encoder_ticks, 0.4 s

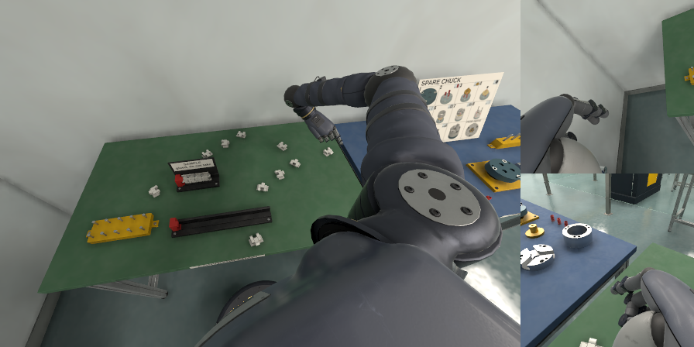R joints 84 62 -116 66 79 -106 -155, 386 -632 124, -9 -58 -81, -99 15 1, 72, tips 15 -12 123, 15 106 124, 6 44 75, -10 40 66, -21 39 60. L joints -48 76 99 113 94 -104 12, 325 502 453, -1 -2 -100, -100 -3 1, 96, tips 15 12 123, 24 -105 124, 6 -106 125, -10 -40 67, -21 -39 59. Torso joints 767. Base. Head -39 54. Camera 107 -46 649, 46 -37 -81, -63 -78 0
3007,2758,724,2801,2949,845,284,72,15,-12,123,15,106,124,6,44,75,-10,40,66,-21,39,60,1502,2917,3173,3336,3122,870,2182,96,15,12,123,24,-105,124,6,-106,125,-10,-40,67,-21,-39,59,767,0,0,2048,1606,2658

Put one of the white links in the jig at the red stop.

3005,2756,724,2798,2950,847,285,72,15,-12,123,16,106,124,6,44,75,-10,40,66,-21,39,60,1592,2880,3043,3331,3075,886,2193,96,15,12,123,24,-105,124,6,-106,125,-10,-40,66,-22,-38,60,769,0,0,2048,1608,2658
